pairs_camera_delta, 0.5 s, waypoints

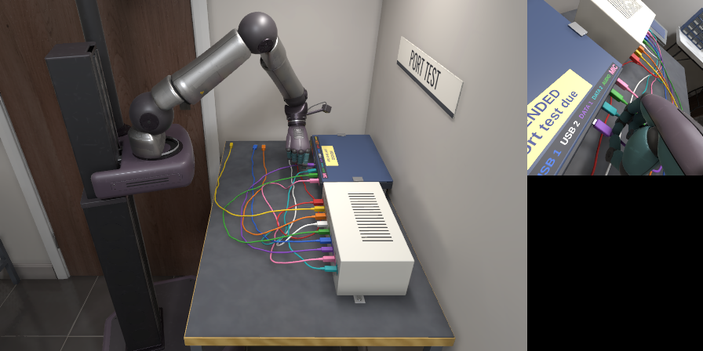R 131 -30 1304, 4 82 56, 2 56 -83, 0, tips 17 39 107, 19 52 108, 7 44 63, -10 43 56, -22 41 51. Base. Camera 710, -1 -85 -52

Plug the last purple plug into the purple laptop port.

position x=+14 y=-2 z=-1 rotation rx=+0.3 ry=+0.1 rz=-0.1 thumb thumb_x=+4 thumb_y=+25 thumb_z=-19 index index_x=+6 index_y=-23 index_z=-19 middle middle_x=+0 middle_y=+1 middle_z=-1 ring ring_x=-1 ring_y=+0 ring_z=+1 little little_x=+1 little_y=+0 little_z=+1 | base forward=+0 left=+0 turn_left=+0.0
